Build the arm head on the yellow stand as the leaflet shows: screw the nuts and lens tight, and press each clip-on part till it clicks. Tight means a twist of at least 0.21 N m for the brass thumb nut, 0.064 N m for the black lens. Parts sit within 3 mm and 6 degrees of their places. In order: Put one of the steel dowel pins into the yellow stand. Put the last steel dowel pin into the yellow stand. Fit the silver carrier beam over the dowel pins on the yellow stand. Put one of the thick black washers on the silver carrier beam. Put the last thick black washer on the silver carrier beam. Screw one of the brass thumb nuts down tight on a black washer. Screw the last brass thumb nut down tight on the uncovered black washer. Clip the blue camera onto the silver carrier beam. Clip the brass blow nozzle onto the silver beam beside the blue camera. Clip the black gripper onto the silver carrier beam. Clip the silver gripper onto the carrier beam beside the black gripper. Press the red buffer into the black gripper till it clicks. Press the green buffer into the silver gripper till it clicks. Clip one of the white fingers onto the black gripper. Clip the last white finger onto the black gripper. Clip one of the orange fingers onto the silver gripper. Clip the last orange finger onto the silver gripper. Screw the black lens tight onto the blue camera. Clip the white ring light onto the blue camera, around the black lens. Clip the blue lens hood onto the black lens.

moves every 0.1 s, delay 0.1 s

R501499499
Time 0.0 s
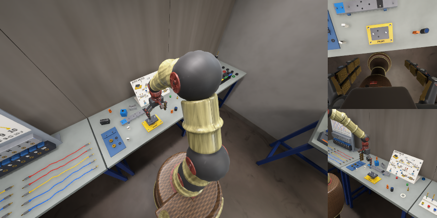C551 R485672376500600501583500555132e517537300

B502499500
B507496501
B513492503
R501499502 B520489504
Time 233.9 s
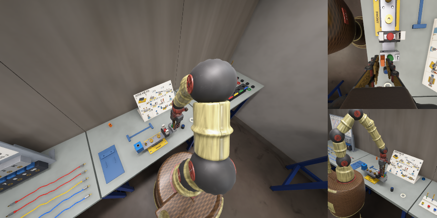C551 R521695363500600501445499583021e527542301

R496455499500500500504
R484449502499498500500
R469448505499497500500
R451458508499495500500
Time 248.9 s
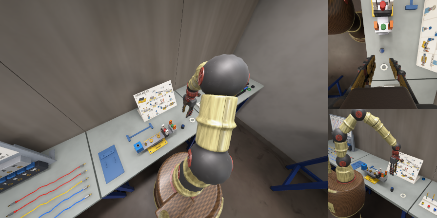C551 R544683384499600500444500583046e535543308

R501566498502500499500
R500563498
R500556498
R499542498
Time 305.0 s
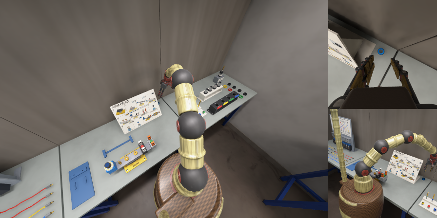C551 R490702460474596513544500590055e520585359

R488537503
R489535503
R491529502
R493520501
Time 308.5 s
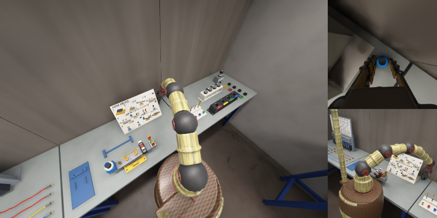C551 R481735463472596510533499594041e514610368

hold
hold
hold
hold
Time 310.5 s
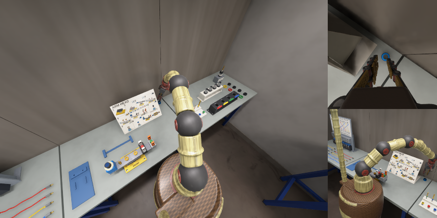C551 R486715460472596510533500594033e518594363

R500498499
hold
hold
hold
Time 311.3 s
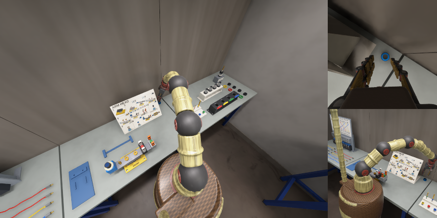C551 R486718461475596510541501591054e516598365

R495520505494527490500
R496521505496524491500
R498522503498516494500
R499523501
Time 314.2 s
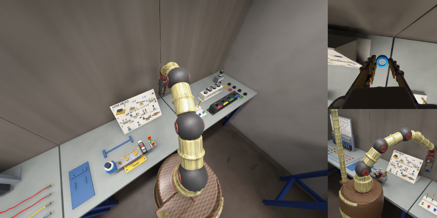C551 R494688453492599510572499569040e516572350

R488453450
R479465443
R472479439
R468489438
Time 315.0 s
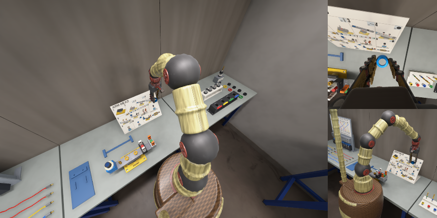C551 R477670410493599509573499569040e512547319

R465498438
R465498438
R465499438
R465499438
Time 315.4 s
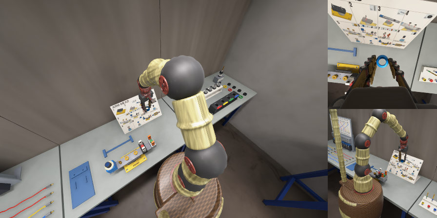C551 R462669385493599510573499569040e510541304

R465498439
R466498439
R466499439
R466499439
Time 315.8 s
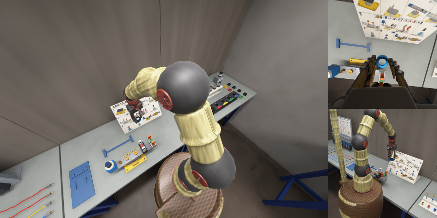C551 R445669357493599509573499569040e509538289

R466498439
R466498439
R466498439
R466499439
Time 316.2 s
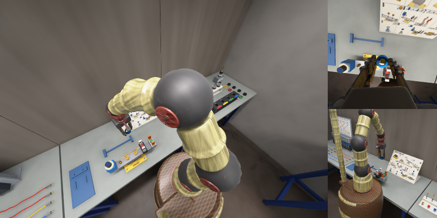C551 R431669332493599509573499569040e507537281

R466500439
R466501439
R466506440
R468514442
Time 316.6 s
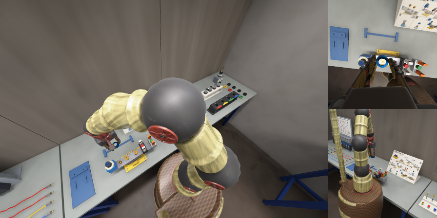C551 R416670307492599509573499569040e500538276

R475527454
R483535467
R491533483
R498524493
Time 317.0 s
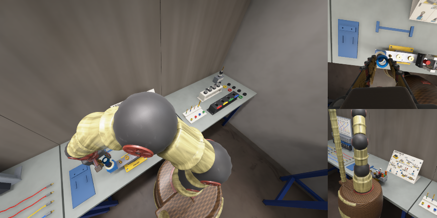C551 R407680291493599509573499569040e491542274

R501511499
R503503499
hold
R501499499
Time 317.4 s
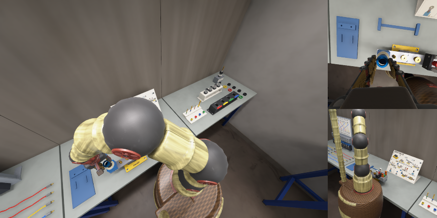C551 R407687289492599508573501569040e487545274

hold
hold
hold
R502499501
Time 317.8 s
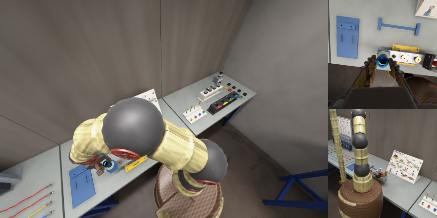C551 R406687289492599508573501569040e487545274

hold
hold
R502498500
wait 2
R502500500499500499500
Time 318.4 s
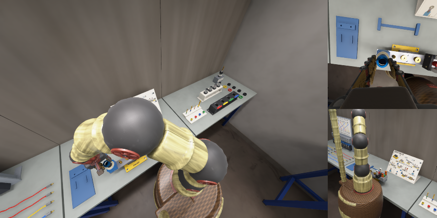C551 R407687289492599508573501569040e487545274

R502502501
R501504501
R501504500
R502503499
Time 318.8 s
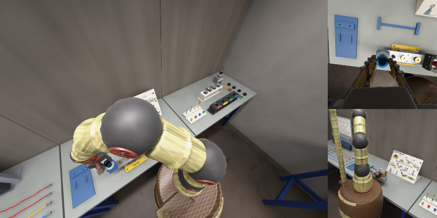C551 R407689290493600507573501569040e485546275

R502503499
R502504500
R501504500
R502504500
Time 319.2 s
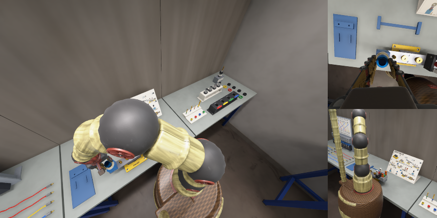C551 R407691290493600507573501569040e484547275

R502505499
R503507499
R503508499
hold
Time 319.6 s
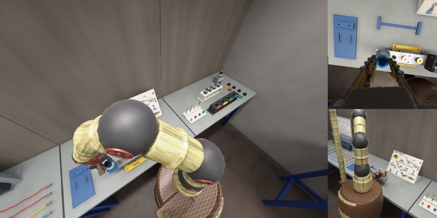C551 R406692290492599507573501569040e482547275

hold
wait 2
R504508499
R505508499
hold
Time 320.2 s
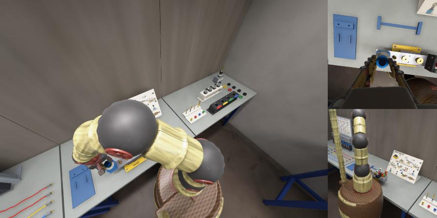C551 R406692290492599507573501569040e482548275

hold
R503502500
R502499500499500499518
R501498500
hold
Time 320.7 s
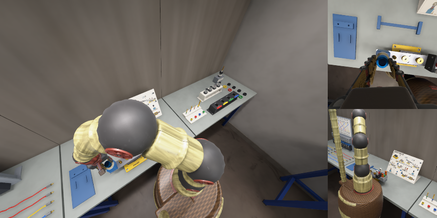C551 R406692290493600507573501569040e483547275

hold
hold
hold
R502498499
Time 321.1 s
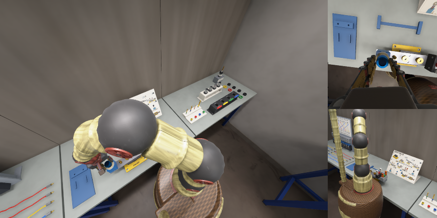C551 R407692290493600506573501569050e483547275

hold
hold
hold
hold
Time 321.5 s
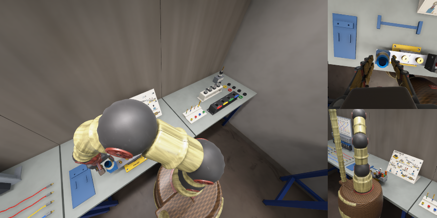C551 R407692289493600506573501569058e483547275

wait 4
R502489499
R502478499500500500522
R502464500
R503456499
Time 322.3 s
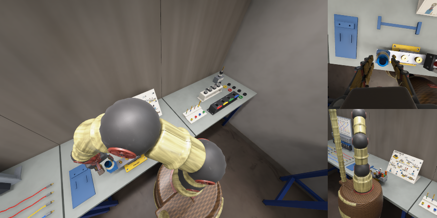C551 R407686289493600506573501569058e489544274

R506454493497500497500
R509457488495500495500
R508467489495500495500
R505477493497500496500
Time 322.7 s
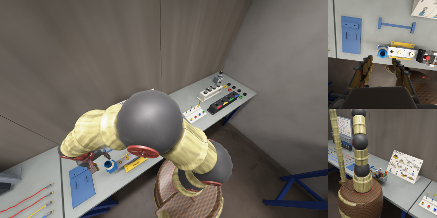C551 R408670287496600503573501569066e495539273

R503488497
hold
hold
hold
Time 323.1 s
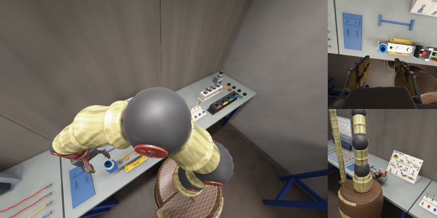C551 R410665285499600500573500569080e497538273

hold
hold
hold
hold
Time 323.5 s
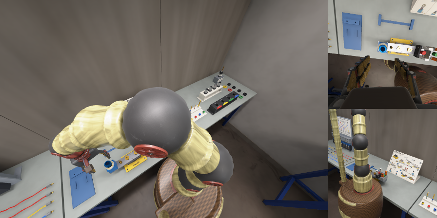C551 R410665285499600500573500569080e497538273

hold
hold
hold
hold
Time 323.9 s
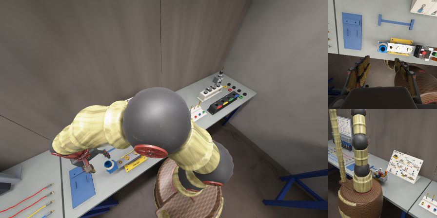C551 R410665285499600500573500569080e497538273

done
